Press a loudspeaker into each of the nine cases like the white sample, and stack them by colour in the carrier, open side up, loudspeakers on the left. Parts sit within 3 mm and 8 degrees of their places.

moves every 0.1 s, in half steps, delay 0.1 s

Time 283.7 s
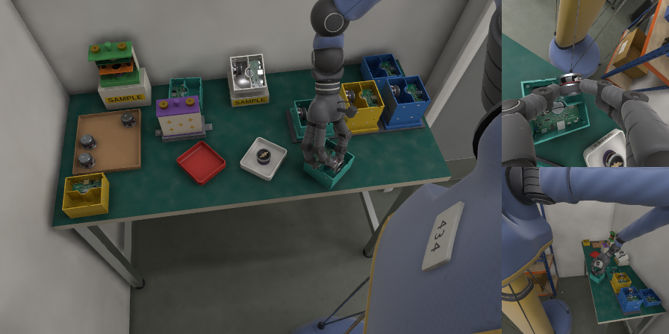C559 R544721390506580440421466448042t500450677i515501670m485527678e615573456

R506518493
R504518493
R503516495
R503516497
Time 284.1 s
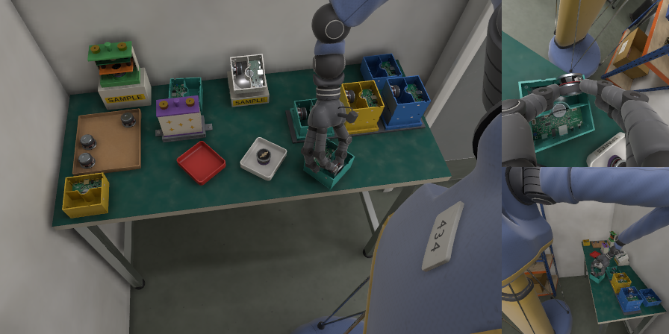C559 R545725389505579439422466448042t500450677i515501670m485527678e613574457

R502516499
R502512499
R500506498
hold
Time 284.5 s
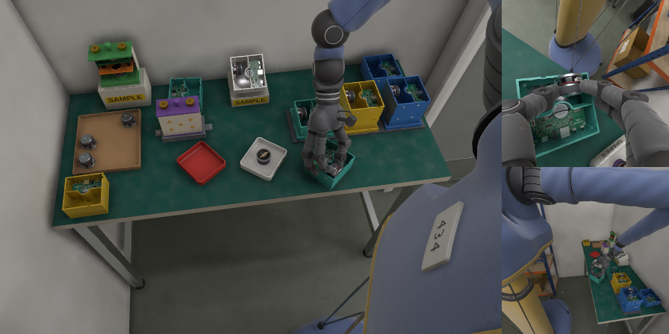C559 R545729389505579439422466448042t500450677i515501670m485527678e610575458

hold
hold
Rt500487499i500501502
Ri500500502
Rt500487499i500500502
